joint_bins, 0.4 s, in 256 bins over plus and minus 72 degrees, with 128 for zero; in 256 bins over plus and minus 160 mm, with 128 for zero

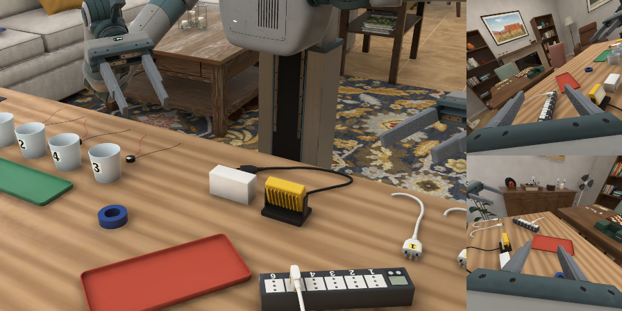R joints 48 11 -34 110 -124 75 -2, 648 103 230, 37 80 -47, 90 -43 -3, 68. L joints 73 108 -95 109 16 26 -130, 517 573 222, 88 -43 -21, -47 -85 -23, 106. Torso joints 638. Camera 1270 784 605, -70 -53 -48, -60 80 -1

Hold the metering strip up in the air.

137 112 116 118 109 139 147 98 109 106 152 101 83 148 168 199 128
